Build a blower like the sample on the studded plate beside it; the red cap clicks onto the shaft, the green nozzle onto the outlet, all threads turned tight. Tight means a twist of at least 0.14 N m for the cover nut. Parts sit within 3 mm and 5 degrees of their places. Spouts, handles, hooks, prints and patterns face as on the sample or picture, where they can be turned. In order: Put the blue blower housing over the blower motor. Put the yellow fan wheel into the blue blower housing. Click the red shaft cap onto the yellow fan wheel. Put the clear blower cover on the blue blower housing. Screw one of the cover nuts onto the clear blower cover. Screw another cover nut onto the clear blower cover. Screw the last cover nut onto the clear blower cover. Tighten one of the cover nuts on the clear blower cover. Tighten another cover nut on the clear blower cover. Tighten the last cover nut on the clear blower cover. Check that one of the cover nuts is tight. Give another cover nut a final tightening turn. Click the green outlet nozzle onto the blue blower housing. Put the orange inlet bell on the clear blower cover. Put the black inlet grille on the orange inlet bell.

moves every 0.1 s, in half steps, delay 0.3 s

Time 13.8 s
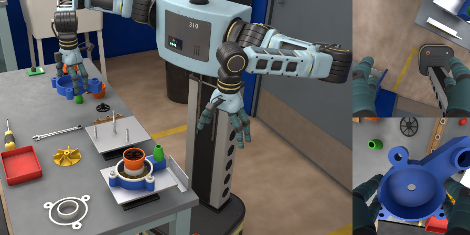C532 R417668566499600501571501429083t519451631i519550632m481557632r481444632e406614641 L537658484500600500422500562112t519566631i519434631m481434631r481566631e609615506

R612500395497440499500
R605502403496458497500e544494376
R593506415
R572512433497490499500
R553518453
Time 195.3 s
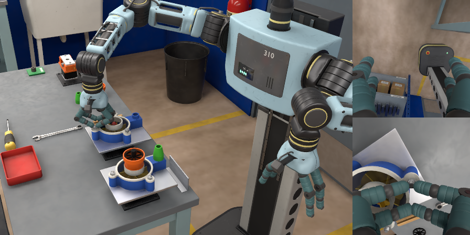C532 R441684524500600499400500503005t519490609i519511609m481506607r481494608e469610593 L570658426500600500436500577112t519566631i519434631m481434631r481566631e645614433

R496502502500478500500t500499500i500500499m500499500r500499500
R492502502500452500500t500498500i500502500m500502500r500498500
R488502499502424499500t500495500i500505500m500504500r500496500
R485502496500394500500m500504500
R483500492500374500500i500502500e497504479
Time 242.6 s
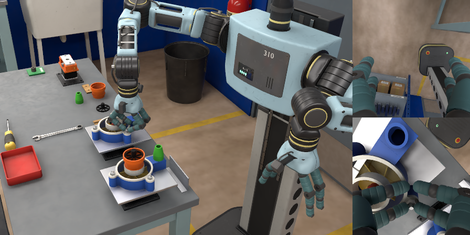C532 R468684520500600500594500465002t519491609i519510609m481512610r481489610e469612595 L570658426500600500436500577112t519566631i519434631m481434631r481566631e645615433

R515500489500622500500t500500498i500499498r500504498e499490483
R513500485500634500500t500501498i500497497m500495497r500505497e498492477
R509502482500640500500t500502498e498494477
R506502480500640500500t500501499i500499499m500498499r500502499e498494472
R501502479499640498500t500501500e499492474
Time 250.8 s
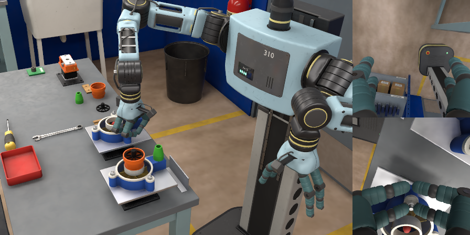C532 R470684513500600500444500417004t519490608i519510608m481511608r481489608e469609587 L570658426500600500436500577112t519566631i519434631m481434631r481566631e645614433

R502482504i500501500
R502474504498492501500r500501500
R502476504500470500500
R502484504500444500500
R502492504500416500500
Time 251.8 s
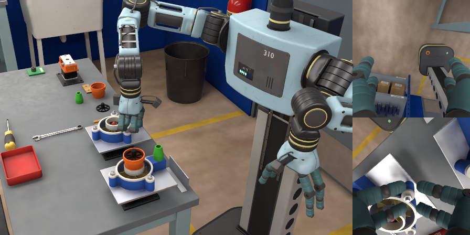C532 R470680514500600500492500400013t519486609i519515609m481515609r481486609e469609589 L570658426500600500436500577112t519566631i519434631m481434631r481566631e645614433

R502500504500374500500e500502500
R502498504500374500500
R502498504500374500500
R502498504500374500500e499504503
R503498505500374500500
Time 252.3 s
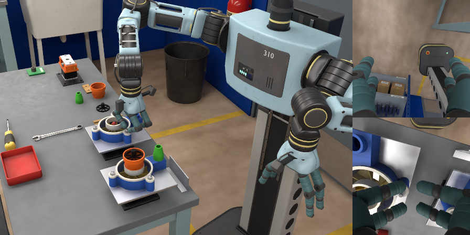C532 R470680514500600500574500433013t519486609i519515609m481515609r481486609e469610590 L570658426500600500436500577112t519566631i519434631m481434631r481566631e645615433

R503500505500374500500
R502500504500374500500e500500500
R501502502500374500500
R501502502500374500500
R501502502500376500500
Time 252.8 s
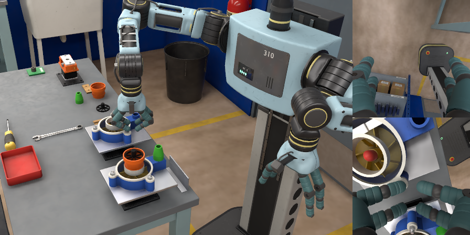C532 R471680515500600500598500518013t519486609i519515609m481515609r481486609e469611590 L570658426500600500436500577112t519566631i519434631m481434631r481566631e645614433

R501502502500386500500e499502498
R501504502500402500500
R502512504500428500500
R502520504499454498500
R501520502497476499500
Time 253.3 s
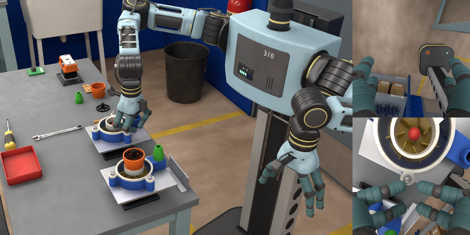C532 R471680515500600501548500588013t519486609i519515609m481515609r481486609e469612590 L570658426500600500436500577112t519566631i519434631m481434631r481566631e645615433

R501516502
hold
R502504504
R501502502500500500500
R501500502
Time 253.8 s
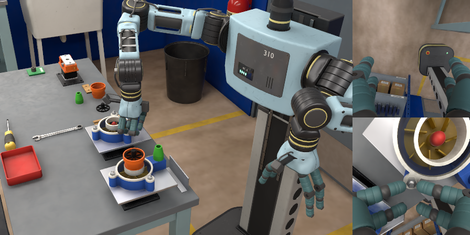C532 R471684515500600500522500597013t519486609i519515609m481515609r481486609e468613590 L570658426500600500436500577112t519566631i519434631m481434631r481566631e645614433

hold
Rt500502500i500498500m500498500r500502500
Rt500505500i500495500m500495500r500505500
R501500502501502502500t500505500m500495500r500505500
Rt500500499i500501500m500495500r500505500
Rt500499500i500501500m500495500r500505500
R501502502500502500500m500495500r500505500
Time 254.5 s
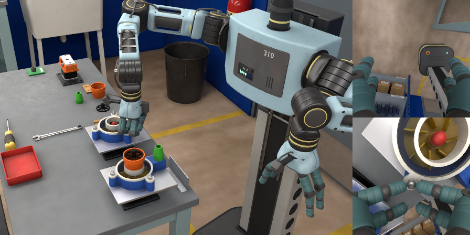C532 R471684515500600500522500597009t519488609i519513609m481513609r481488609e468614590 L570658426500600500436500577112t519566631i519434631m481434631r481566631e645614433

Rt500501500i500498499m500498499r500501499
Rt500503498i500495497m500497497r500502497
R501500502500502500500t500504498r500503497
hold
Rt500502499i500497499
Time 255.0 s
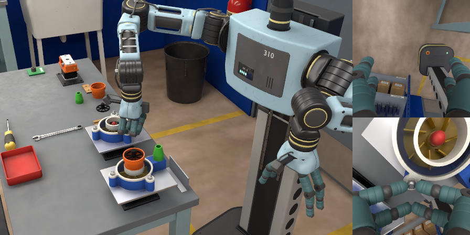C532 R471684515500600500524500597008t519489609i519513609m481507610r481493609e468613590 L570658426500600500436500577112t519566631i519434631m481434631r481566631e645614433

R501500502500502500500i500496499m500497498r500503498
Rt500503498i500495498r500504497
Rm500496497
R501500502499502498500t500504498i500494497m500495497r500505497
hold
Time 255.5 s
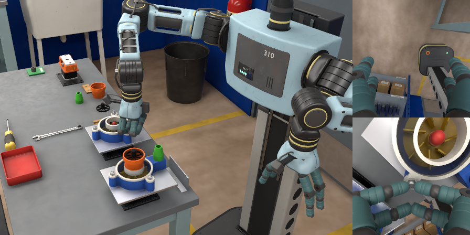C532 R471684515500600500525500597005t519490608i519511608m481506608r481494608e468613590 L570658426500600500436500577112t519566631i519434631m481434631r481566631e645614433

R501500502500502500500t500505497i500493496m500494496r500506496
R501502502500512500500
R499502498500526500500t500506496i500491495m500493495r500507495
R498502496500542500500
R497502495500554500500t500507495i500490494m500492494r500508494e499498489
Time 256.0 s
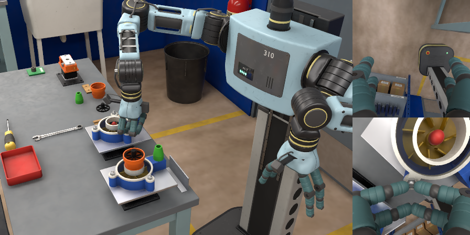C532 R471684515500600500526500597005t519490609i519511608m481506608r481494608e468613590 L570658426500600500436500577112t519566631i519434631m481434631r481566631e645614433

R495502494500562500500
R495502494500564500500i500489493m500491493r500509493
R493500494498566501500t500508494i500488492m500490492
R493500494498566501500r500510492e500496491
R492502497500566500500
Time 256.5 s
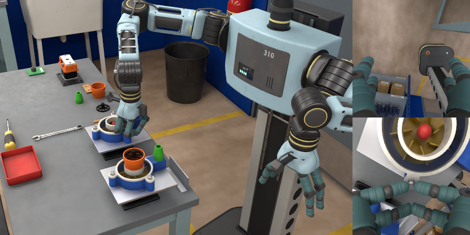C532 R470684513500600501553499585005t519490609i519511609m481506608r481495608e468613588 L570658426500600500436500577112t519566631i519434631m481434631r481566631e645614433

R492500497500564500500t500509493i500487491m500489491r500511491
R492500497500564500500
R491500500498566501500t500510492i500486490m500488490r500512490
R491500500498566501500
R491500500500564500500t500511492i500485489m500487489r500513489e500496496
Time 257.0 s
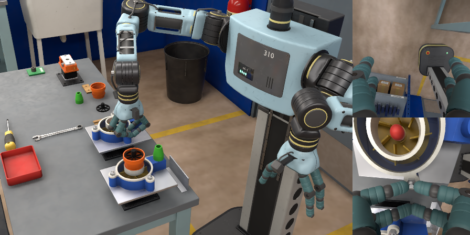C532 R468684512500600501586500552005t519490609i519511609m481505608r481495608e468613587 L570658426500600500436500577112t519566631i519434631m481434631r481566631e645614433

R492502502500564500500t500511491i500484488m500487488r500513488e501492497
R490502502500564500500
R493502503500556500500i500484486m500486487r500514487
R495502503500542500500t500512490i500484486
R496502502498528501500i500483486m500485486r500515486
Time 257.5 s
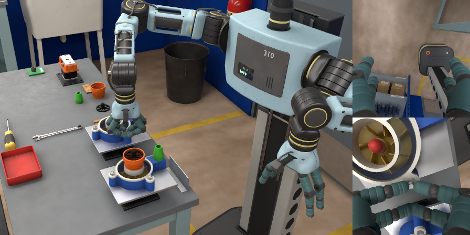C532 R466684511500600500600500507004t519490608i519510609m481505608r481495607e468612586 L570658426500600500436500577112t519566631i519434631m481434631r481566631e645614433

R497502504498522501500
R497502504498522501500t500513490i500483485m500484485r500516485
R497502504500522500500
R495502504500532500500t500513489i500482484m500483484r500516484
R494502505501544502500
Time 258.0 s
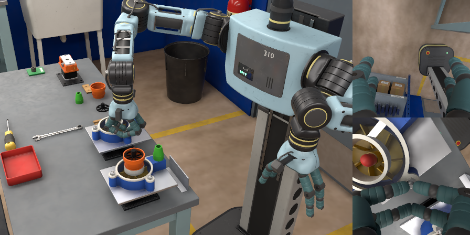C532 R465684511500600500597500476003t519490608i519510608m481505608r481496607e468612586 L570658426500600500436500577112t519566631i519434631m481434631r481566631e645615433

R494502505501546502500t500514488i500481483m500483483r500517483
R495502504500538500500i500481482m500482482r500517482
R501500502500498500500
Rt500515487i500480481m500482481r500518481
hold
